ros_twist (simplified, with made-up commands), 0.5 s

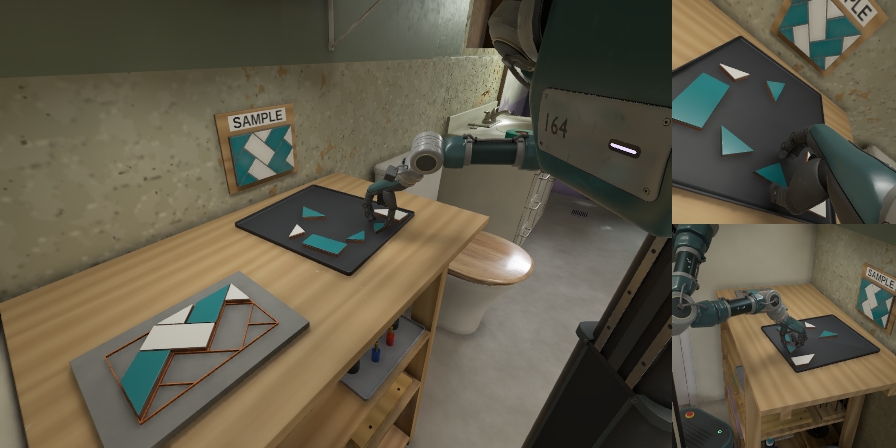R 199 -461 35, 0 1 -100, 71 -70 -1, 33, tips 15 24 124, 24 71 125, 6 72 125, -10 40 66, -21 39 59. Base. Camera 294 263 424, 3 -87 -49, -100 -2 -1

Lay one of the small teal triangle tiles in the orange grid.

twist: {linear: {x: 0.000, y: 0.000, z: -0.024}, angular: {x: 0.00, y: 0.00, z: 0.00}}
gripper: {position: 0.033}
thumb: {thumb_x: 0.000, thumb_y: -0.004, thumb_z: 0.002}
index: {index_x: 0.000, index_y: 0.000, index_z: 0.000}
middle: {middle_x: 0.000, middle_y: 0.000, middle_z: 0.002}
ring: {ring_x: 0.000, ring_y: -0.001, ring_z: 0.003}
little: {little_x: 0.000, little_y: 0.000, little_z: 0.000}
cmd_vel: {linear: {x: 0.000, y: 0.000}, angular: {z: 0.000}}
